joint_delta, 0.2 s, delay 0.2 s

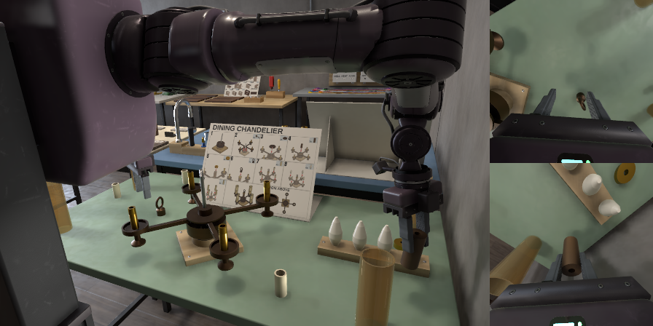R joints 72 97 -94 94 -73 -8 -138, 290 -589 920, -11 -14 -98, 72 -69 2, 31. L joints 84 44 -108 111 -71 -12 124, 394 167 899, -1 0 -100, 53 85 0, 59. Torso joints 806. Base. Camera -360 -500 1308, 87 36 -33, 37 -93 -5

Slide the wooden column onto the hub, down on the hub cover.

R529474554562493559616469 L500500500501500500501500 B500500500
